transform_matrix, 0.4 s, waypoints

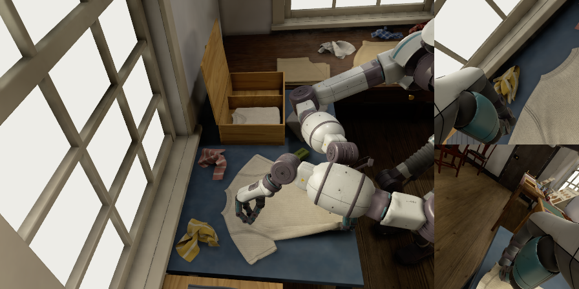R 635 264 60, 5 15 -99, 38 91 16, 0, tips 22 50 152, 29 67 154, 7 65 153. L 957 165 120, 9 21 -97, -92 38 -1, 0, tips 18 -56 151, 30 -62 154, 5 -62 153. Base. Camera 1153 883 1156, -12 -73 -67, -96 26 -11
right matrix: -0.924 0.379 0.051 0.635 0.383 0.911 0.154 0.264 0.012 0.162 -0.987 0.060; gripper: 0.000; thumb: 0.022 0.050 0.152; index: 0.029 0.067 0.154; middle: 0.007 0.065 0.153
left matrix: -0.370 -0.925 0.092 0.957 -0.901 0.381 0.209 0.165 -0.228 -0.005 -0.974 0.120; gripper: 0.000; thumb: 0.018 -0.056 0.151; index: 0.030 -0.062 0.154; middle: 0.005 -0.062 0.153
base: 0.000 0.000 0.000

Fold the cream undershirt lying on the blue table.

right matrix: -0.924 0.375 0.071 0.628 0.382 0.902 0.202 0.248 0.012 0.214 -0.977 0.063; thumb: 0.024 0.071 0.143; index: 0.029 0.051 0.148; middle: 0.007 0.059 0.150
left matrix: -0.366 -0.924 0.108 0.941 -0.884 0.382 0.270 0.129 -0.291 0.004 -0.957 0.129; thumb: 0.020 -0.051 0.152; index: 0.032 -0.065 0.156; middle: 0.004 -0.066 0.155
